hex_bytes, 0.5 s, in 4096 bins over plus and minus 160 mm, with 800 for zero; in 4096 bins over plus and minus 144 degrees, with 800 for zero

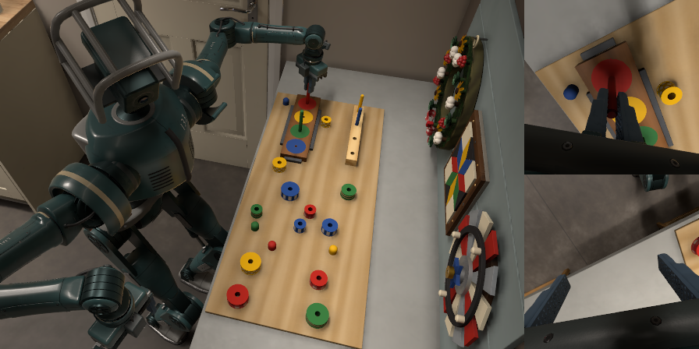R -257 881 300, 0 100 0, 47 0 88, 110. L 172 1013 1221, 0 100 0, 62 0 -79, 11. Base. Camera 1121, 0 78 63, 100 0 0

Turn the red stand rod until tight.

8008008008008008000008008008008017FD9C3CB1800800800
